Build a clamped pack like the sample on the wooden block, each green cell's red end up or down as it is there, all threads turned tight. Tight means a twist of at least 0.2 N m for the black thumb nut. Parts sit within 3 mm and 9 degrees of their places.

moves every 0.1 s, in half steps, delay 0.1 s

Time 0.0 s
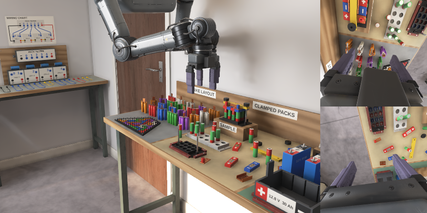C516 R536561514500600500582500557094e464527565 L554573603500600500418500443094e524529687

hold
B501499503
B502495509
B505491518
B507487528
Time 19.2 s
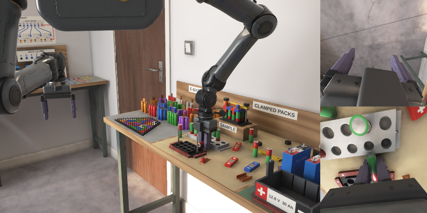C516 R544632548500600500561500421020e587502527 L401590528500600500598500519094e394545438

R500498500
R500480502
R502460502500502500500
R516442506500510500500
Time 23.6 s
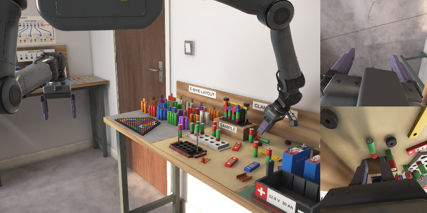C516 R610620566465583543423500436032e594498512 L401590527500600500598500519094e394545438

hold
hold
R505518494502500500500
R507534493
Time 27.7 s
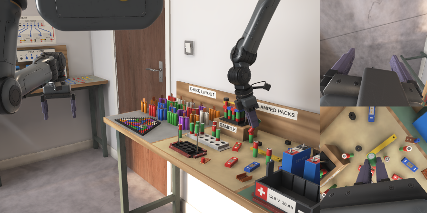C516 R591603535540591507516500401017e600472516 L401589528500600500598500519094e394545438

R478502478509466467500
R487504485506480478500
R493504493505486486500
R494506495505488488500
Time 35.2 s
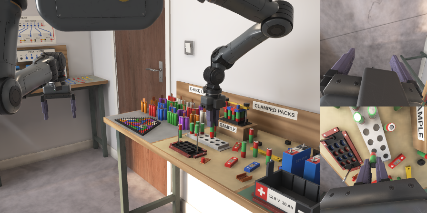C516 R548608551500600500590500545017e594501505 L401590528500600500598500519094e395545438

R421498440500480500500e484536480
R440518456500484502500e480542482
R459534472500490502500
R479534484
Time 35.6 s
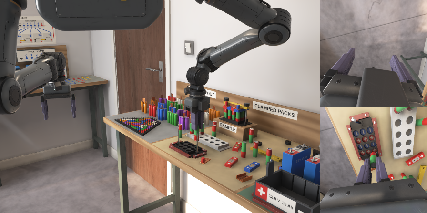C516 R533609539500600500582500557017e590510501 L401590528500600500598500519094e394545438

R494526495500498500500
R502516500
hold
hold
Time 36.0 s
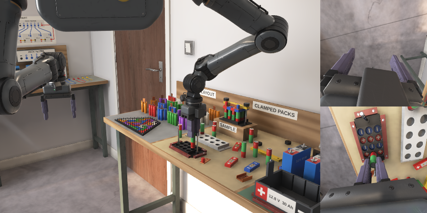C516 R531614538500600500582500558017e589512500 L401589528500600500598500519094e394545438

hold
R500504500
R502510498
R500514498
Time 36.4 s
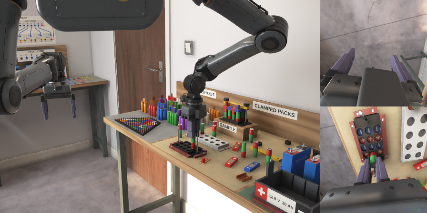C516 R531615538500600500582500558017e589513499 L401590528500600500598500519094e395545438

R500516498
R500516500
R500514500
hold
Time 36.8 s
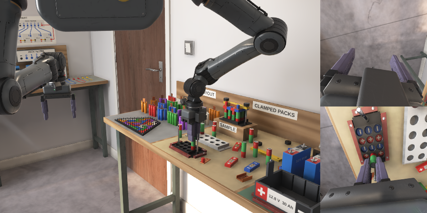C516 R531619538500600500582500558017e588514499 L401590528500600500598500519094e395545438

hold
R502504500500502498510
R502504500500502498507
R502504500500500500500
hold
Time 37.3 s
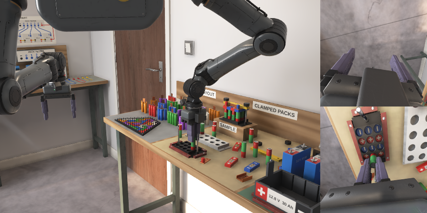C516 R531619538500600500582500557017e588514499 L401590528500600500598500519094e395545438

hold
hold
R500496502
R500480500
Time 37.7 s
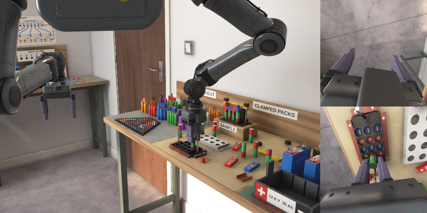C516 R531619538500600500582500557024e588514499 L401590528500600500598500519094e395545438

R500466504500500500505
R496458524
R487456547
R479458574
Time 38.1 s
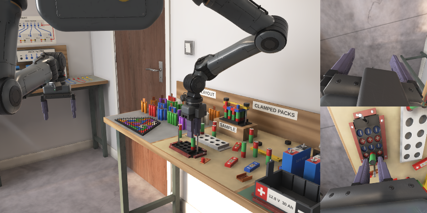C516 R531611541500600500582500557024e588513503 L401590527500600500598500519094e395545438

R475466592e467528571
R472480602e463516591
R472496604e461508595
R475514596e460506584
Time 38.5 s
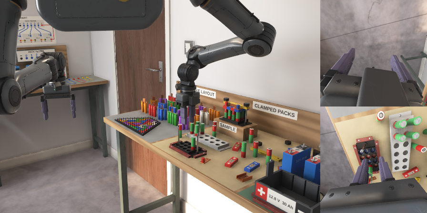C516 R525605562500600500582500557029e580518521 L401589528500600500598500519094e394545438

R478526586e456514564
R481528570
R485526551
R493516527
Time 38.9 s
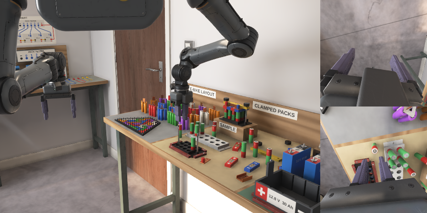C516 R520611579500600499582500557029e571521532 L401589528500600500598500519094e394545438

hold
hold
hold
R500514500
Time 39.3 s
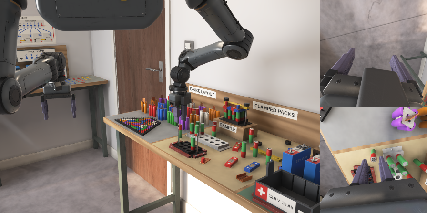C516 R520612581500600500582500557029e570521532 L401590528500600500598500519094e394545438

R500528500
R500534498
R500532500500500500480
R500520500
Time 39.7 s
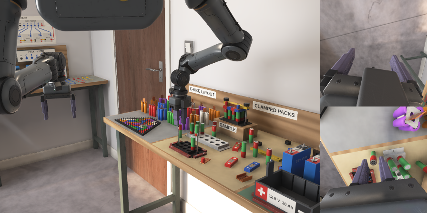C516 R520618581500600500582500557029e568524532 L401590528500600500598500519094e394545438

hold
hold
hold
hold
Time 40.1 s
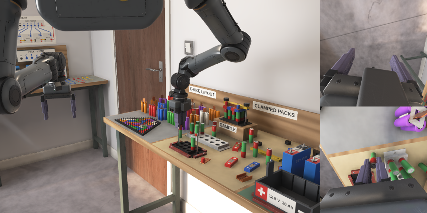C516 R520620581500600500582500557017e568524532 L401590528500600500598500519094e394545438

R500496500
R500480500
R501464494
R507456469
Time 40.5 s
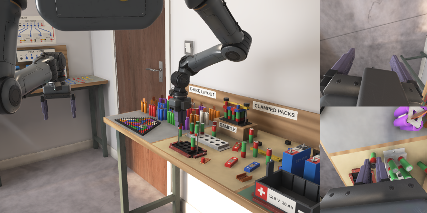C516 R520615581500600500582500557017e570522532 L401589528500600500598500519094e395545438

R512454437500500500500
R519456409
R522462394
R523486392
